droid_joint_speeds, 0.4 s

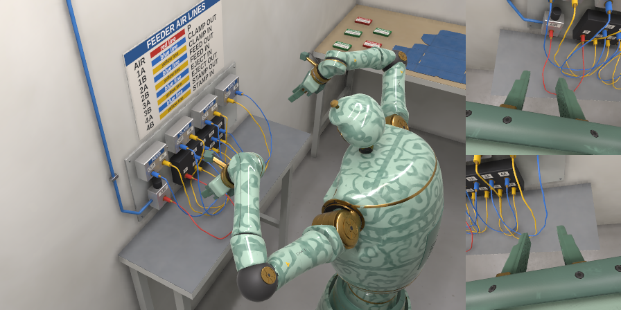R joints 151 71 -102 133 -118 97 -154, 460 -273 302, 63 8 -77, 13 -99 0, 41. L joints 152 74 -103 132 -117 96 -157, 464 285 308, 64 -10 -76, -14 -99 2, 40. Torso joints 230. Base. Camera -121 1106 1311, 40 -64 -66, -86 -51 -3

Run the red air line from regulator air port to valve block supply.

[0.01, 0.03, 0.01, 0.00, 0.00, 0.02, -0.03, 0.63, 0.01, 0.01, 0.00, 0.01, 0.00, 0.01, 0.00, 0.64, 0.000, 0.000, 0.000, 0.000]
